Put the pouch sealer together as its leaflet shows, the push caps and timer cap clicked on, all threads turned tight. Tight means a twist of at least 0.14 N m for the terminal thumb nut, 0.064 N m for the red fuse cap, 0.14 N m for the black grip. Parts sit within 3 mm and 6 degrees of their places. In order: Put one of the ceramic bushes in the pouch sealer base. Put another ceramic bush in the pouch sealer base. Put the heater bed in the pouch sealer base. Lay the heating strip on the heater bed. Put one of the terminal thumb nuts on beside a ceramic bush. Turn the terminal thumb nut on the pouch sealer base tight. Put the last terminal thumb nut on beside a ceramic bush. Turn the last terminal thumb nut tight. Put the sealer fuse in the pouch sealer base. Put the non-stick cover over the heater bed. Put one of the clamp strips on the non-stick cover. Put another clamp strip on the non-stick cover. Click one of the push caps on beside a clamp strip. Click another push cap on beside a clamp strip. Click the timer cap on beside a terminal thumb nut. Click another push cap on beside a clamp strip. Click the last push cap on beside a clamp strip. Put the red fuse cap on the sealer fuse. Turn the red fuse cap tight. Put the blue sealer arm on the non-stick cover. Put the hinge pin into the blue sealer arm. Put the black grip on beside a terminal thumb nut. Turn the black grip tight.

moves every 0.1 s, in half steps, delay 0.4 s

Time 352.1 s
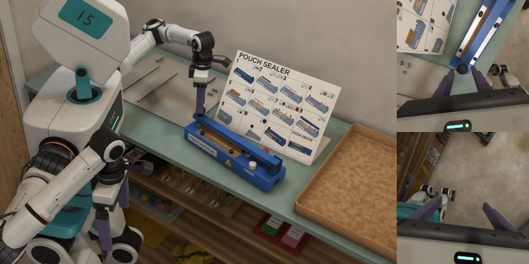C539 R451744459500600500482500402128e398712418 L505769622500600500489500401053e463727680

L443470443e518460480
L450480449e516464482
L463486463
L477492479
L490498491
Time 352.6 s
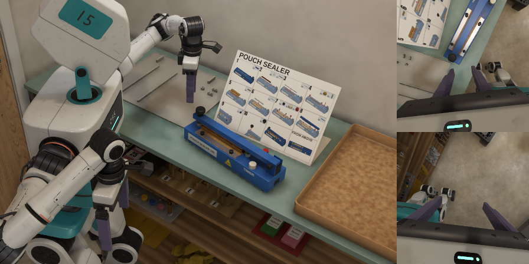C539 R451744459500600500482500402128e398712418 L495752612501600500489500401053e469719675

L497500497
hold
hold
hold
hold
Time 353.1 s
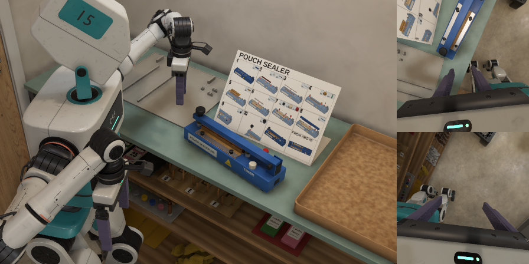C539 R451744459500600500482500402128e398712418 L488749605500600500489500401053e472713671

hold
hold
hold
hold
hold
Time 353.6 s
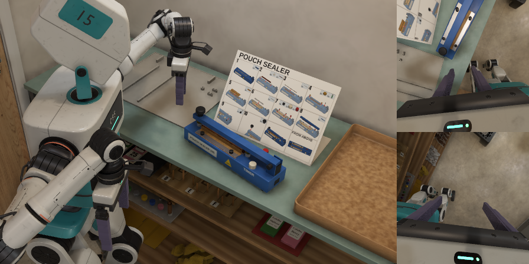C539 R451744459500600500482500402128e398712418 L488749605500600500489500401053e472713671

hold
